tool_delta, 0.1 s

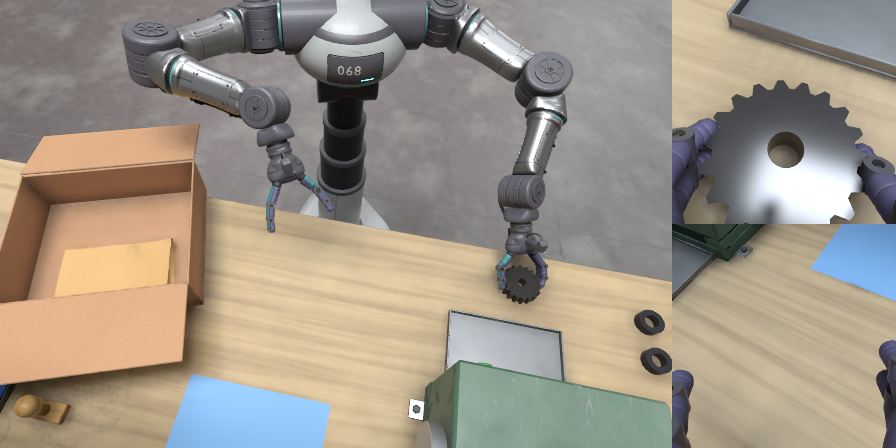R -44 562 348, 30 64 -70, -92 0 -39, 83, tips 0 -50 96, 8 49 97, -8 49 97. L 365 728 308, 9 65 -76, -99 1 -10, 61, tips 0 37 96, 8 -36 97, -8 -36 97. Camera 743, 2 86 51, 100 -2 0

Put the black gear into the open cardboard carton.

R500500500t500500501i500501500m500500500 L518501486500500500485t500469494i500530495m500528496
